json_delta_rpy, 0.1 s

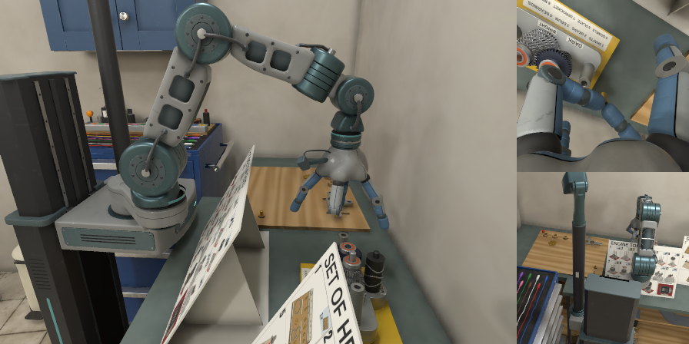R 556 -70 955, -1 1 -100, 28 96 1, 1, tips 0 -10 128, 98 0 156, 0 11 128, -97 0 156. Base. Camera 447 -700 1292, -10 93 -36, 99 11 0

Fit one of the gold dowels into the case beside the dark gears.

{"arm": {"position": {"x": 2.7, "y": -7.5, "z": -4.9}, "rotation": {"roll": 0.0, "pitch": -0.1, "yaw": 0.3}, "grip": 0.00}}
